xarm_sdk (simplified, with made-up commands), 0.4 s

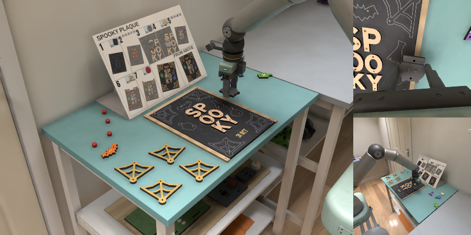R 611 -97 861, 0 -1 -100, 21 -98 1, 54. Base. Camera -42 883 1537, 56 -61 -56, -74 -67 -1
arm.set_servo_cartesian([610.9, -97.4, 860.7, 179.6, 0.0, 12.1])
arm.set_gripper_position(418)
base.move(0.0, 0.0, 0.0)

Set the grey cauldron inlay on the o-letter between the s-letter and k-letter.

arm.set_servo_cartesian([598.1, 15.5, 856.4, 180.0, 0.1, 13.8])
arm.set_gripper_position(370)
